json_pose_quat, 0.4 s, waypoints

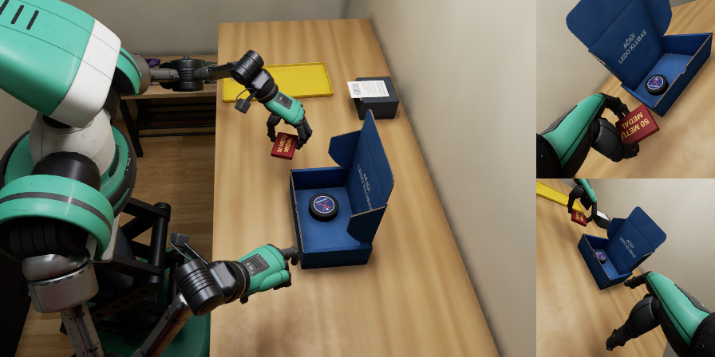R 421 -265 1024, 17 10 -98, 80 57 19, 96, tips 15 -12 123, 24 102 126, 6 106 126, -10 40 66, -21 39 59. L 497 137 982, 0 0 -100, -95 32 0, 51, tips 15 -12 124, 24 -78 125, 7 -78 125, -10 -43 56, -22 -41 51. Base. Camera 398 -630 1775, 4 63 -78, 100 -6 0
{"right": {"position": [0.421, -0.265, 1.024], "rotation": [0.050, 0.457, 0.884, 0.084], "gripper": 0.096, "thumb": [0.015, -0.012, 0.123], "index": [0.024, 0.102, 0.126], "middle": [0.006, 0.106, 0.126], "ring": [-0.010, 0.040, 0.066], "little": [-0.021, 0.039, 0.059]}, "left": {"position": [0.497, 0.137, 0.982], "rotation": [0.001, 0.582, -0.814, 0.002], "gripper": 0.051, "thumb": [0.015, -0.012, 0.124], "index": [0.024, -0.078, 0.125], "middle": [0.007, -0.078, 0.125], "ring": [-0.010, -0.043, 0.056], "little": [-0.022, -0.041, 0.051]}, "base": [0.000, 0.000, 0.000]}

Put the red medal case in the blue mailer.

{"right": {"rotation": [0.050, 0.457, 0.884, 0.085], "thumb": [0.015, -0.012, 0.124], "index": [0.024, 0.106, 0.124], "little": [-0.022, 0.040, 0.059]}, "left": {"position": [0.515, -0.010, 0.979], "rotation": [0.000, 0.695, -0.719, 0.003], "gripper": 0.037, "thumb": [0.016, -0.027, 0.123], "index": [0.023, -0.072, 0.125], "middle": [0.006, -0.070, 0.123], "little": [-0.021, -0.041, 0.051]}}
